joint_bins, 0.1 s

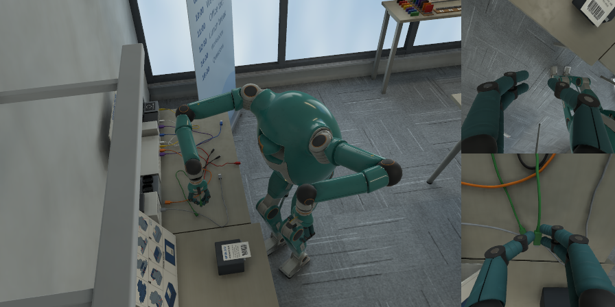R joints 96 48 -82 95 88 -78 -90, 494 -99 813, -3 2 -100, -92 38 4, 7, tips 0 -14 145, 12 10 146, -12 10 147. L joints 84 115 -61 122 -69 82 -60, 361 405 986, 1 -5 -100, 1 -100 5, 30, tips 0 24 145, 12 -23 146, -12 -23 146. Torso joints 432. Base. Camera 1099 1028 2312, -42 -59 -69, -79 61 -5

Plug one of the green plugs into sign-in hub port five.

125 142 132 139 126 135 144 0 128 128 128 128 128 128 128 128 128 128 128 128 128 128 128 128 61 128 128 128 128 128 128 128 128 128 128 128 128 128
